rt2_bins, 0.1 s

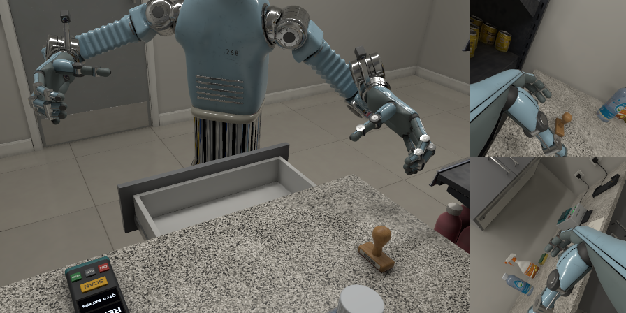R 589 -115 1149, 8 100 -1, 99 -8 -9, 108, tips 16 23 126, 25 155 127, 7 155 127, -11 156 122, -28 156 103. L 462 453 1050, 76 -48 -43, -49 -87 9, 100, tips 16 -31 128, 25 -147 127, 6 -147 127, -11 -148 122, -28 -151 106. Camera 1220 363 1433, -83 -23 -50, -28 96 2

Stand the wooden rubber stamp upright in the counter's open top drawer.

0 128 128 128 128 128 128 0 128 128 128 128 128 128 128 128 128 128 128 128 128 128 128 144 133 122 131 135 135 17 128 128 128 128 128 128 128 128 128 128 128 128 128 128 128
